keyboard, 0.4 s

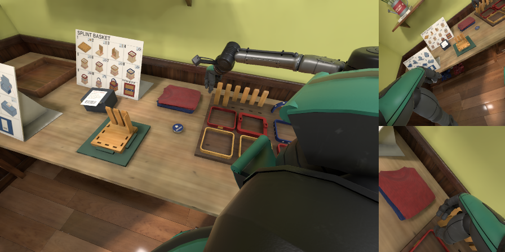R 108 404 613, -1 100 1, -11 -1 99, 20, tips 15 30 124, 24 64 125, 6 64 125, -10 40 66, -22 39 59. L -561 78 -156, -1 100 -1, -9 -1 -100, 96, tips 15 12 123, 21 -106 124, 4 -106 125, -13 -107 122, -28 -104 102. Base. Head -44 45. Camera 564, 3 73 68, 100 -4 0

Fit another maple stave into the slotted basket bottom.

R> d75 f4 w36 k1 e15
